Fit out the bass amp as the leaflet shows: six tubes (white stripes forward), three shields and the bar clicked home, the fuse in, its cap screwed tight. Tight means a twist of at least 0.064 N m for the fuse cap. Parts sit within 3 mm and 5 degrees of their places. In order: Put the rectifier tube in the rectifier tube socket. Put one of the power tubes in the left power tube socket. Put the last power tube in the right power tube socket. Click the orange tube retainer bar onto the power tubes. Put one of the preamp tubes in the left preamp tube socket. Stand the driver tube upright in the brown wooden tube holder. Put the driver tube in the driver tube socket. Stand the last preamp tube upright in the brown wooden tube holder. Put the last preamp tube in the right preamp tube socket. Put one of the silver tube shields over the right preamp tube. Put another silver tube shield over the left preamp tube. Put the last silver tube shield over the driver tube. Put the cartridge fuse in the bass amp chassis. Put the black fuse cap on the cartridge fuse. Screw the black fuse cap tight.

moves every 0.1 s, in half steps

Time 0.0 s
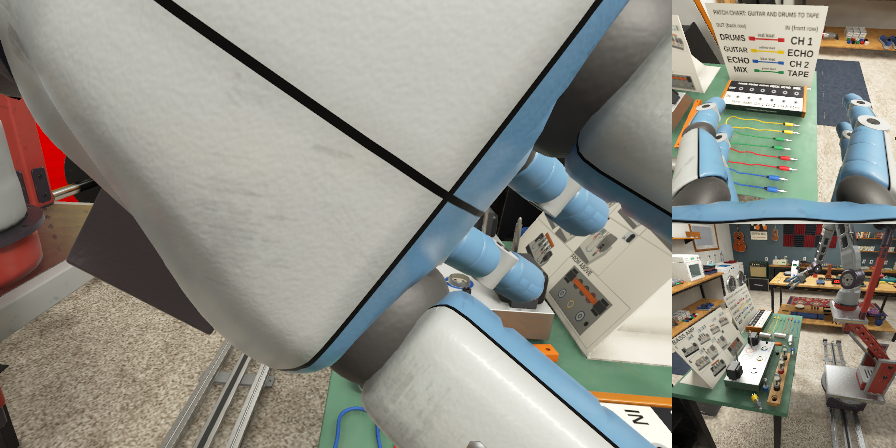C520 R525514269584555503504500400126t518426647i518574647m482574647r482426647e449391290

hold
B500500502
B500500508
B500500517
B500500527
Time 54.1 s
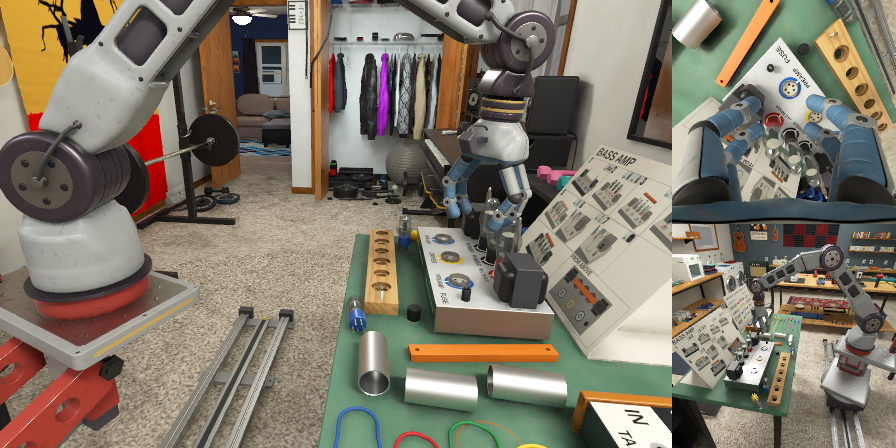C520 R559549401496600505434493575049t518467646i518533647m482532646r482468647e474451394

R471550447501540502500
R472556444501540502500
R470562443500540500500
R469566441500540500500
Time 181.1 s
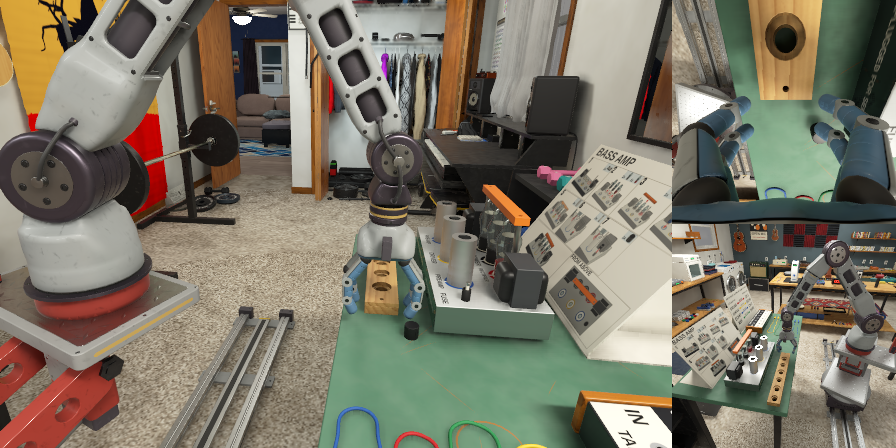C520 R521586398498600501599502490072t518456647i518545647m482544646r482455647e468446394

R506478468499526503500t500504500i500488500m500488500r500511500
R508488457499534503500t500505500i500488500m500488500r500512500
R509488452498536501500t500507500i500488500m500488500r500512500
R513488453499536498500t500509500i500495500m500495500r500505500
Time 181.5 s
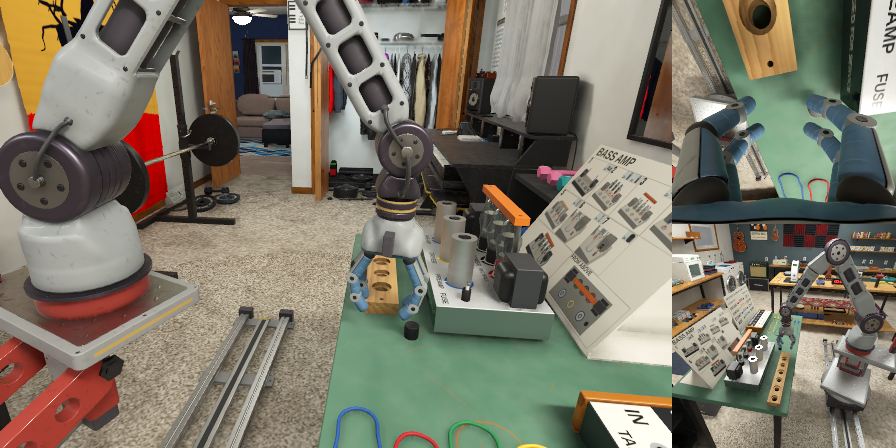C520 R523582390497600501595503469052t518462647i518531647m482530647r482469647e467445390

R518490460499536496500t500510500i500495500m500495500r500505500
R526496470499536496500t500506500r500504500
R531502481499532496500t500506500m500498500
R528510490499522498500t500505498i500493498m500494498r500507498
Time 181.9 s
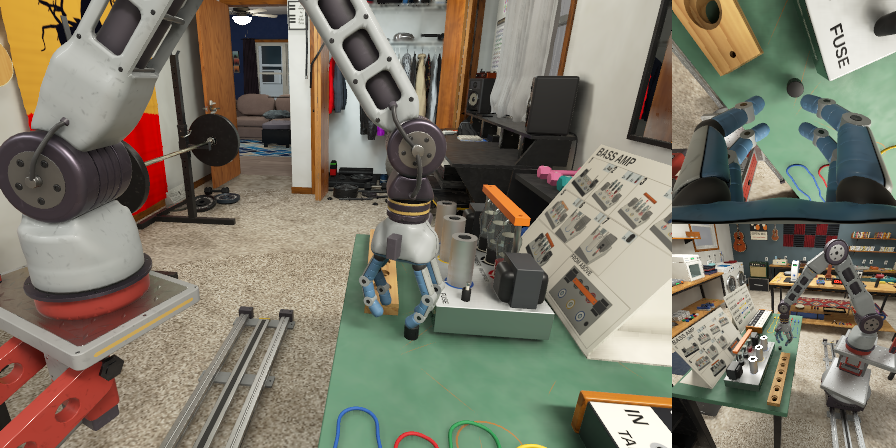C520 R528581384500600501585501447038t518472647i518526647m482526647r482474647e468446386

R520514495499514498500t500502500i500499500m500499500r500501500
R510510499t500501500m500501500r500499500
hold
R500502500
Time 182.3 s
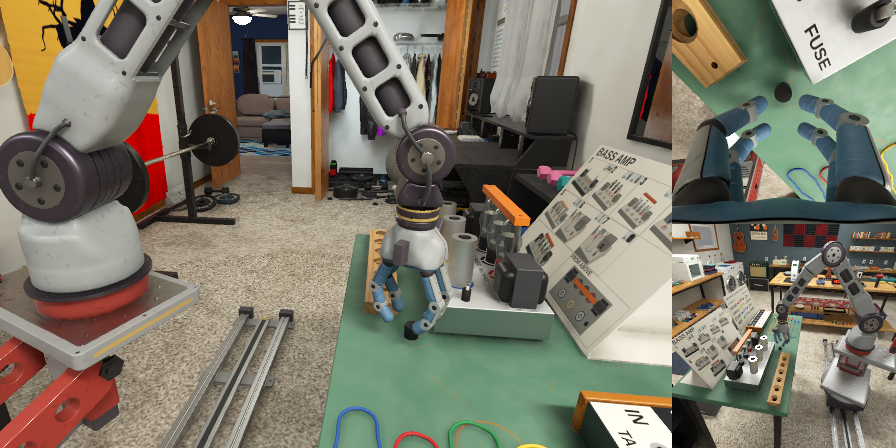C520 R530583383501600501581500441034t518475647i518525647m482525646r482475647e470448386

hold
hold
hold
R501516504498502501500
R502534506
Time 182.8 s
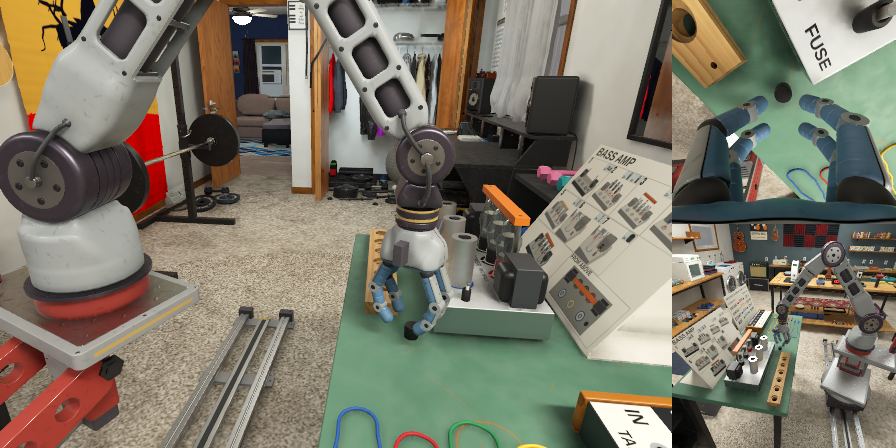C520 R530584383501600501581500441034t518475647i518525647m482525646r482475647e471448386

R501542504
R500534500
R500520500
hold
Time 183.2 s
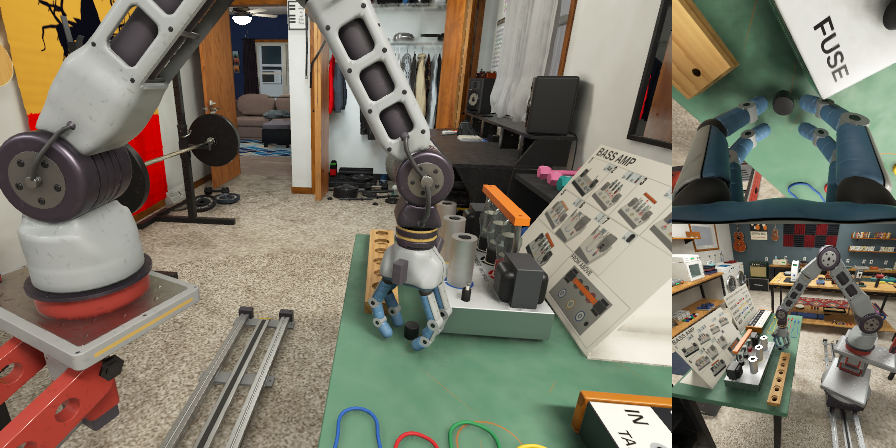C520 R531591384500600500581500441034t518475647i518525647m482525646r482475647e475452386

hold
Rt500502500i500498500m500499501r500502500
Rt500505500i500495500m500496501r500505500
Rt500505500i500495500
Rt500505500i500495500m500494500r500505500
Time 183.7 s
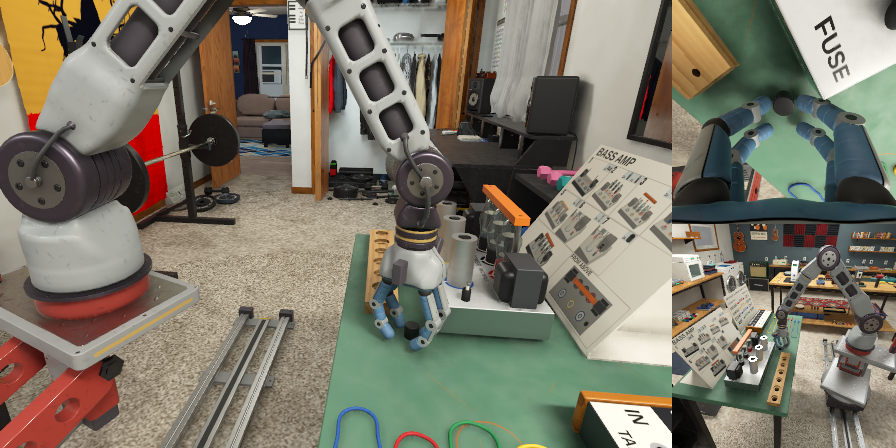C520 R531591384500600500581500441025t518480647i518521647m482522647r482479647e475452386

Rt500505500i500495500m500494500r500505500
Rt500505500i500495500m500494500r500505500
Rt500503500i500498500m500494500r500505500
Rt500500499i500500499m500494500r500505500
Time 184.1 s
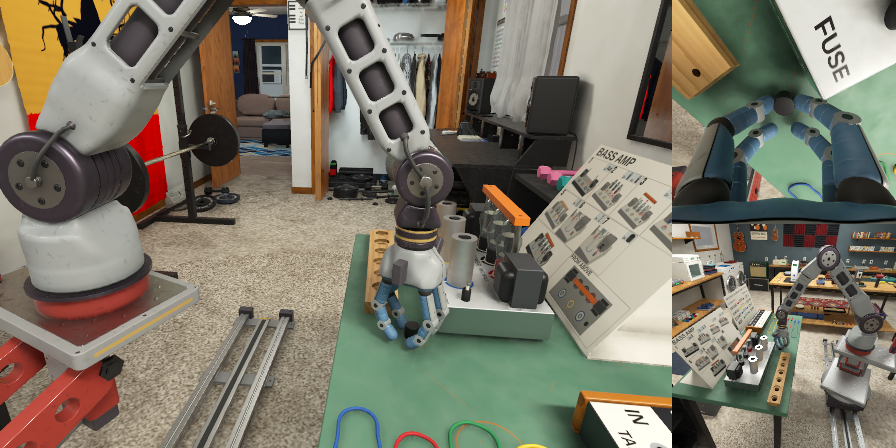C520 R531591384500600500581500441019t518483647i518519647m482515647r482485647e475452386

R500502500m500494499r500505500
Rm500494500r500505500
Rm500494500r500505500
Rt500499500m500495500r500505500
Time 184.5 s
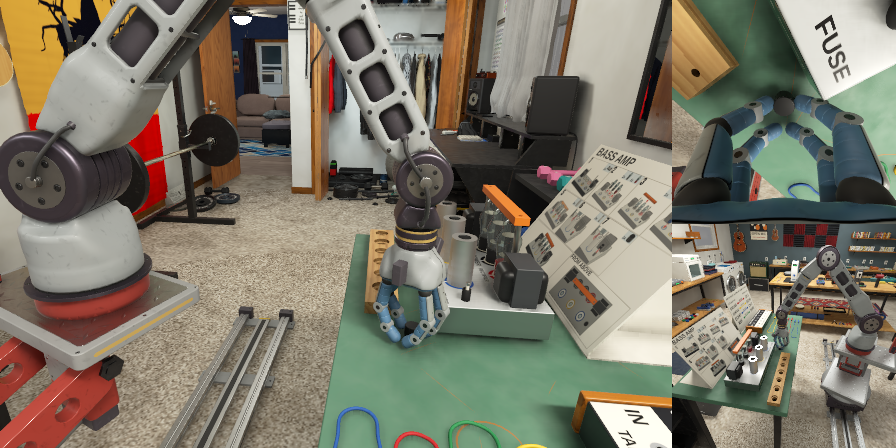C520 R531591384500600500581500441021t518482646i518519646m482508647r482491647e475452386

Rm500495499r500505500
Rt500502499i500497499m500496498r500504498
Rt500509497i500487496m500487494r500512494
Rt500515494i500479491m500479488r500520488
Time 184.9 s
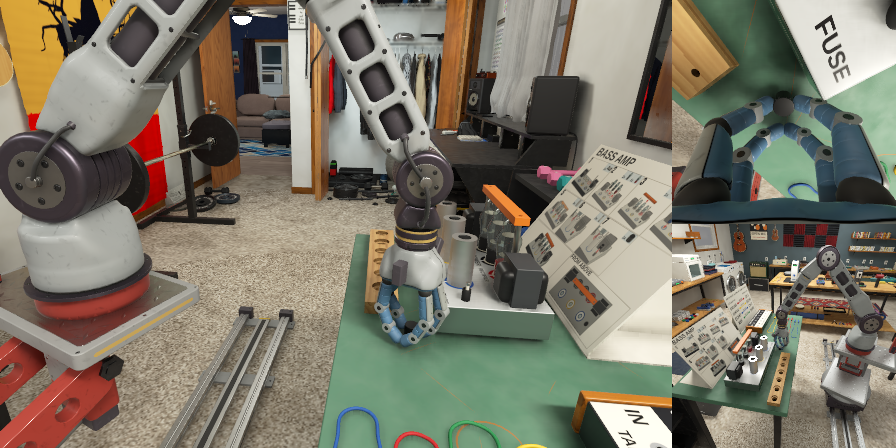C520 R531591384500600500581500441017t518483646i518517646m482505646r482494646e475452386

R500498500t500516493i500477489m500477486r500522487
R500488500i500477490
R500476500i500478491m500478487
R500472500
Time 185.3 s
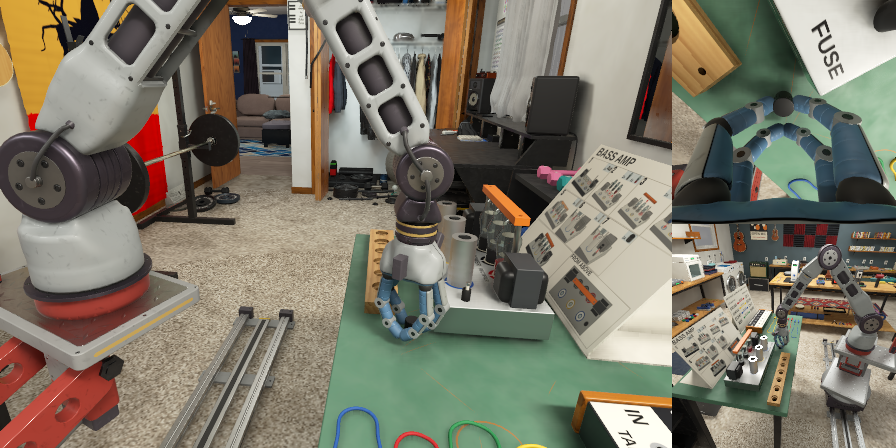C520 R531588384500600500581500441016t518484645i518516645m482504645r482494645e474451386

R500476500
R500486500
hold
hold
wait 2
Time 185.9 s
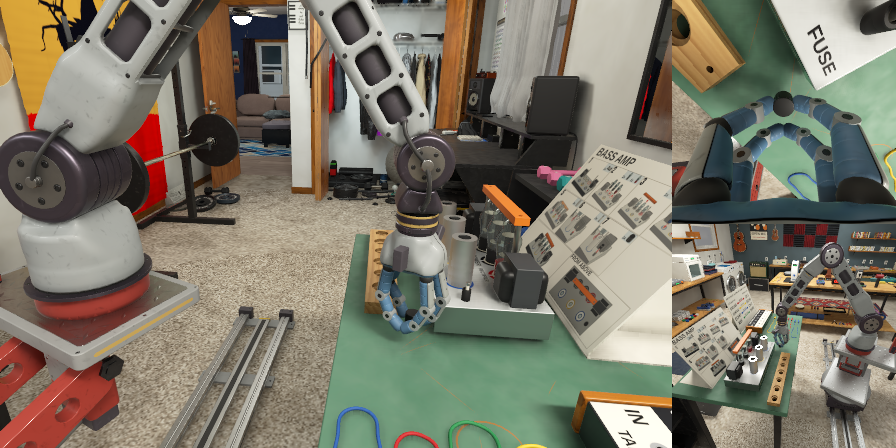C520 R531586384500600500581500441016t518484645i518516646m482504645r482494645e472449387

R502482493501500496500
R506464487499500492500
R518442492498500488500
R534432505497500491500
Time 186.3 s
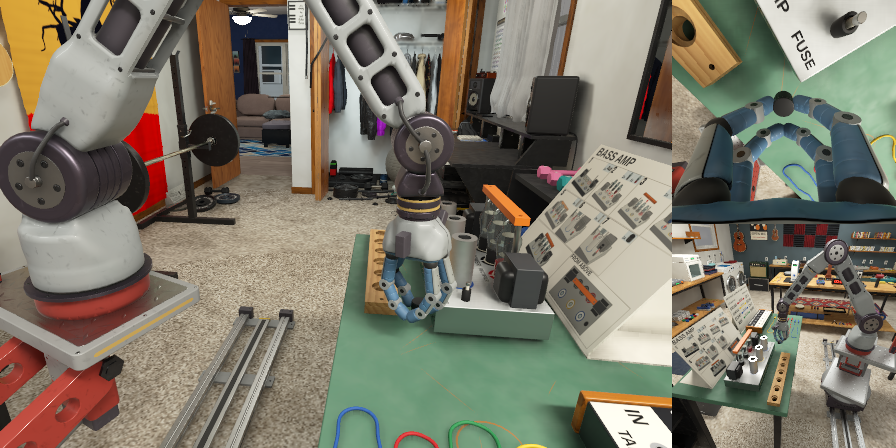C520 R533578382506600500580495441016t518484645i518516646m482504645r482494645e467445386

R550430521499500496500
R563440529499500503500
R574458530499500509500
R574472523500500513500
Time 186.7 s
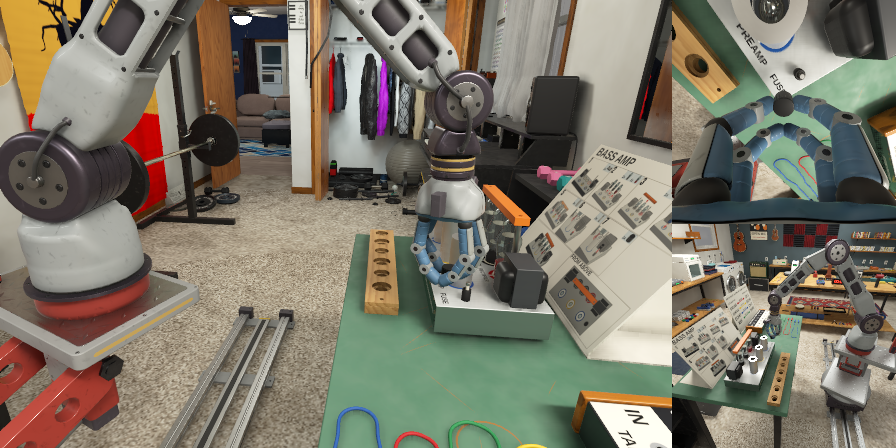C520 R546566388503600499581496441016t518484645i518516646m482504645r482494645e467445389

R555494513499500511500
R532506506500500506500
R513510502
hold
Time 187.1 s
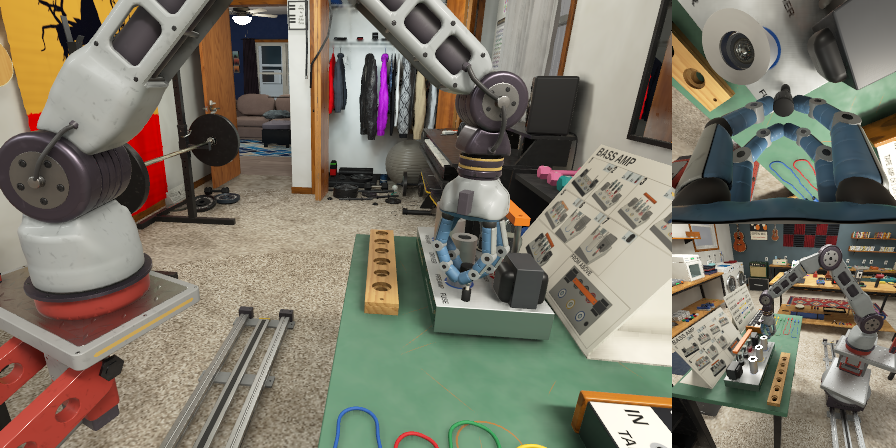C520 R552567389499600499581500441016t518484645i518516646m482504645r482494645e474451390

hold
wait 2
R504508499
R506514500
R504518501
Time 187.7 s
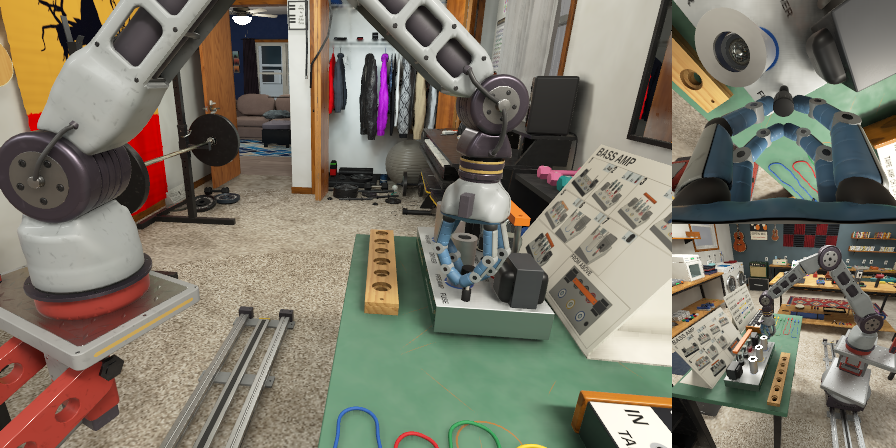C520 R552568389499600499581500441016t518484645i518516646m482504645r482494645e475452390

R502518499
R500518500
R500514500
R500508500
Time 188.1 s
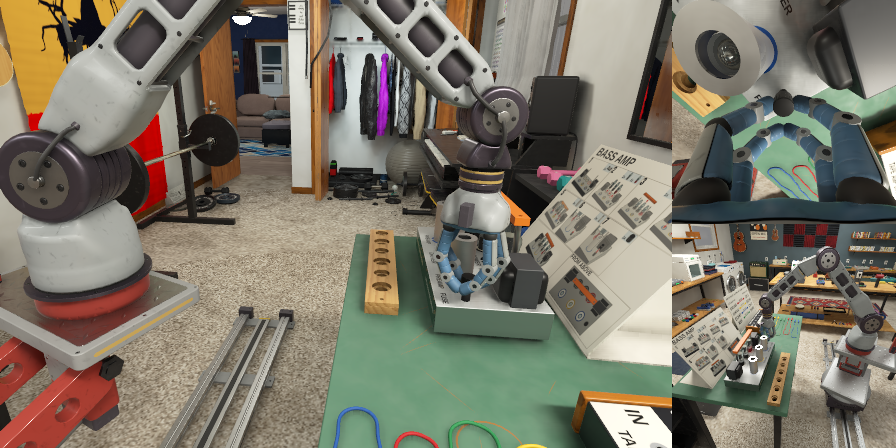C520 R553572389499600499581500441016t518484645i518516646m482504645r482494645e477453390

hold
hold
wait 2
R500500500498508501500
R498500501498516501500
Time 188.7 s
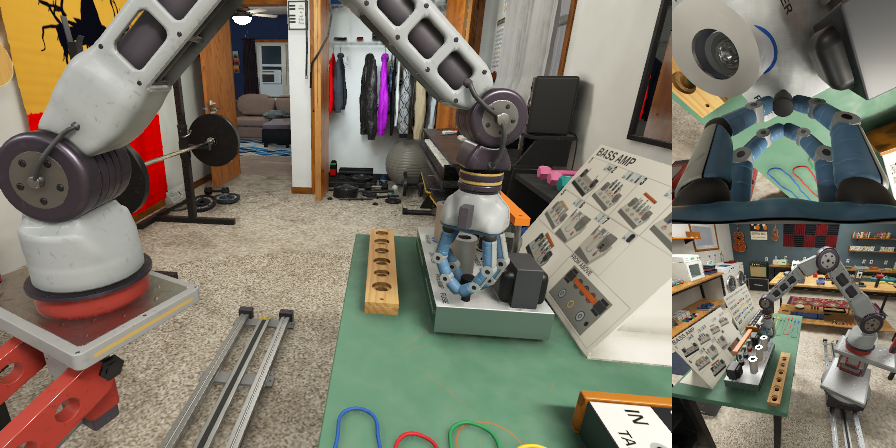C520 R553572389499600499580500440016t518483645i518516646m482504645r482494645e477453390

R497502503500526500500
R497502503500532500500
R497500503500534500500
R497500503500532500500
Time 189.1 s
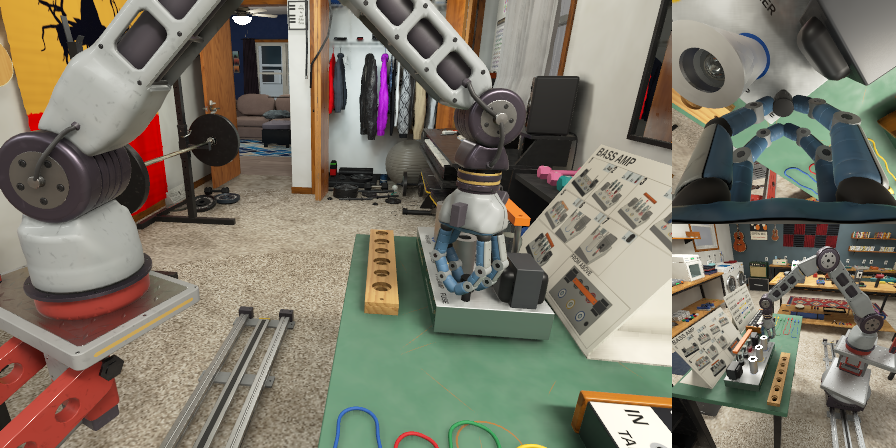C520 R552572390499600499566500425016t518483645i518516646m482504645r482494645e477453390

R499502503500528500500
R499502503500520500500t500512496i500483493m500483491r500517492
Rt500504498i500494498m500494497r500506497
Rt500499500i500501500m500501500r500499500
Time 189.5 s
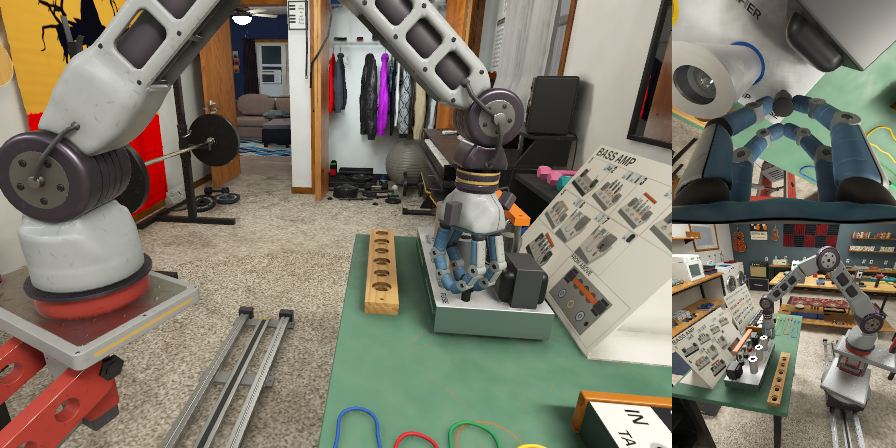C520 R552572390499600499555500416017t518483646i518516646m482505646r482494646e477453390

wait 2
Rt500499500i500501500m500500499r500500499
Rt500497500i500503500m500502500r500498500
Rt500494500i500506500m500507500r500493500
Rm500511501r500489501
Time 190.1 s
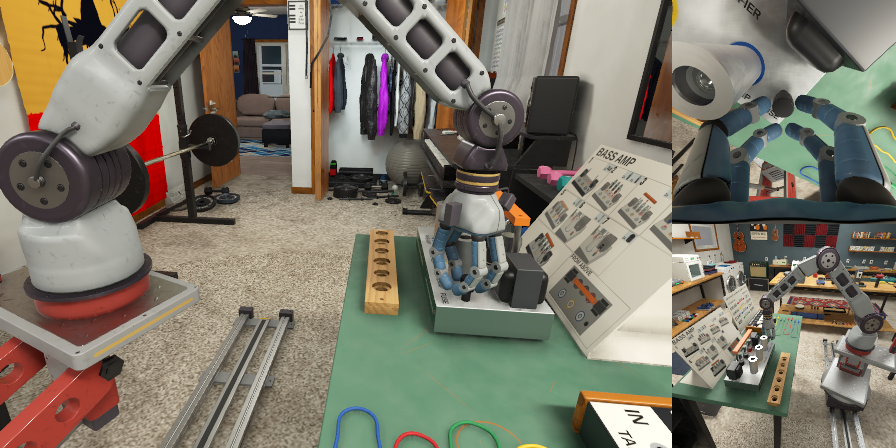C520 R552572390499600499555500416028t518477646i518522646m482510646r482488646e477453390

Rt500497501i500502501m500512501r500489501
Rt500500501m500509501
R497498499504498492500t500502500i500498500m500505500
R497498497508492487500
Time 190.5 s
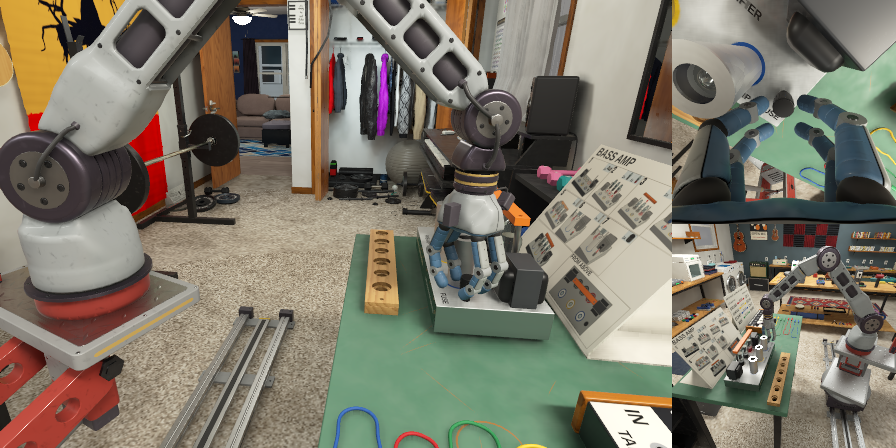C520 R551572390502600501556500417029t518477646i518522646m482521647r482479647e476453390

R496498495514486480500t500502500i500499500
R499506496518480479500
R498504494519478476500
R499506496518478479500
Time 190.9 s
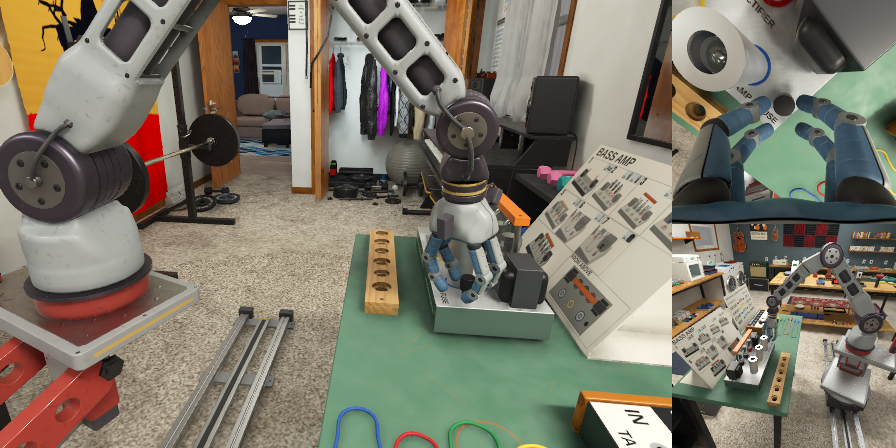C520 R551573389515598514566500425027t518478646i518522647m482521646r482479647e472449386

R499504496515482482500
R501504497511488488500
R501502497506494494500
hold
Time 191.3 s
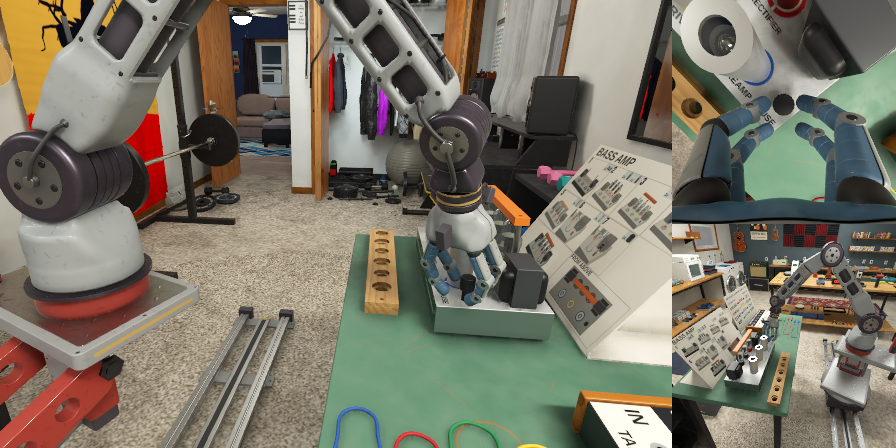C520 R552573389521595521572499430027t518478646i518522647m482521646r482479647e471448383

hold
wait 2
R505498513
R505498526
R493498517
